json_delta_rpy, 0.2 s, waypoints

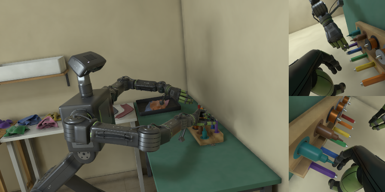R 638 147 114, 96 14 -24, -14 99 0, 29, tips 14 25 124, 23 69 126, 6 69 125, -10 41 66, -21 39 60. L 531 343 175, 94 -1 -34, -2 100 -9, 29, tips 15 -25 125, 24 -69 126, 7 -69 125, -10 -40 66, -21 -39 60. Base. Camera 521 -1097 663, -18 94 -29, 98 15 -12

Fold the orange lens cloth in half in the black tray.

{"right": {"position": {"x": -36.7, "y": -10.6, "z": 43.8}, "rotation": {"roll": 0.0, "pitch": 0.1, "yaw": 0.0}, "thumb": {"thumb_x": 0.1, "thumb_y": 0.7, "thumb_z": 0.2}, "index": {"index_x": 0.0, "index_y": 0.1, "index_z": 0.0}, "middle": {"middle_x": 0.0, "middle_y": 0.8, "middle_z": 0.1}, "ring": {"ring_x": -0.1, "ring_y": 0.0, "ring_z": 0.1}, "little": {"little_x": 0.2, "little_y": 0.0, "little_z": 0.1}}, "left": {"position": {"x": -0.4, "y": 0.3, "z": -0.3}, "rotation": {"roll": 0.1, "pitch": -0.1, "yaw": 0.1}, "thumb": {"thumb_x": -0.1, "thumb_y": -0.1, "thumb_z": 0.0}, "index": {"index_x": 0.0, "index_y": -0.1, "index_z": 0.0}, "middle": {"middle_x": 0.0, "middle_y": 0.1, "middle_z": 0.0}, "ring": {"ring_x": 0.0, "ring_y": -0.1, "ring_z": 0.2}, "little": {"little_x": 0.5, "little_y": 0.0, "little_z": -0.8}}, "base": {"forward": -0.1, "left": 0.1, "turn_left": 0.0}}
